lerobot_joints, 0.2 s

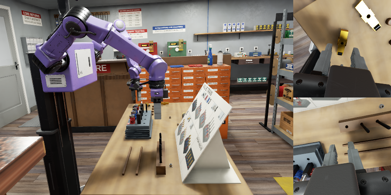R joints 128 26 23 87 -26 -63 35, 563 -270 174, 0 0 -100, 9 -100 0, 26. L joints 147 36 -15 130 100 24 -87, 334 367 80, 0 0 -100, 86 -51 0, 42. Torso joints 827. Base. Camera 663 -1134 474, -16 96 -25, 99 15 -5
{"right_j1.pos": 127.8, "right_j2.pos": 26.4, "right_j3.pos": 22.7, "right_j4.pos": 86.7, "right_j5.pos": -26.3, "right_j6.pos": -62.9, "right_j7.pos": 35.2, "right_grip.pos": 27, "left_j1.pos": 146.7, "left_j2.pos": 36.0, "left_j3.pos": -14.8, "left_j4.pos": 130.1, "left_j5.pos": 99.6, "left_j6.pos": 23.7, "left_j7.pos": -87.2, "left_grip.pos": 45, "t1.pos": 827.0, "forward.pos": 0.0, "left.pos": 0.0, "turn_left.pos": 0.0}

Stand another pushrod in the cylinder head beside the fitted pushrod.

{"right_j1.pos": 123.9, "right_j2.pos": 30.5, "right_j3.pos": 22.0, "right_j4.pos": 79.7, "right_j5.pos": -26.5, "right_j6.pos": -65.0, "right_j7.pos": 28.6, "right_grip.pos": 27, "left_j1.pos": 146.5, "left_j2.pos": 36.0, "left_j3.pos": -14.8, "left_j4.pos": 130.0, "left_j5.pos": 99.5, "left_j6.pos": 23.6, "left_j7.pos": -87.1, "left_grip.pos": 45, "t1.pos": 827.5, "forward.pos": 0.0, "left.pos": 0.0, "turn_left.pos": 0.0}
